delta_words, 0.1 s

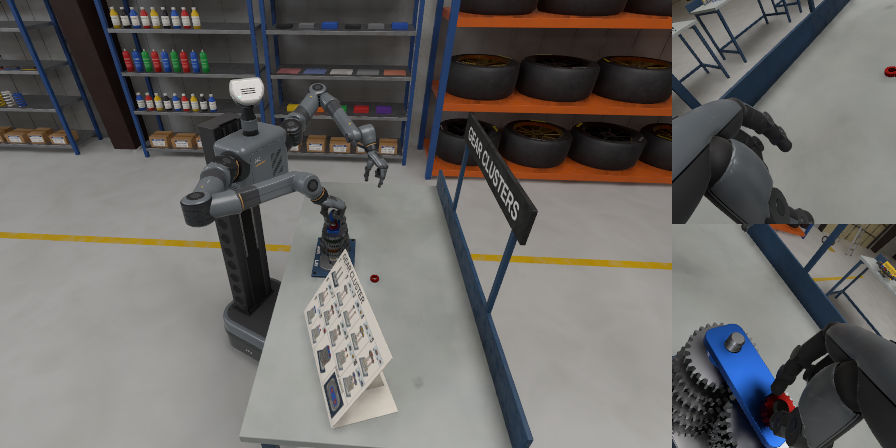R -12 806 1146, -1 100 1, 93 1 38, 5, tips 12 31 122, 25 60 123, 6 44 65, -13 42 57. L 172 824 1488, -19 96 -19, -78 -3 63, 40, tips 17 -8 123, 27 -85 125, 6 -44 75, -13 -40 67. Base. Camera 1881, 0 58 81, 100 0 0

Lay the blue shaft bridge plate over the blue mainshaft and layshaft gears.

R right 3 up 6 near 8 cw 1 open 23t504482502i502520502m500500506r500498508 L right 1 down 1 near 3 tipaway 0 close 1t500500500i500500500m500500500r500500500 B500500499
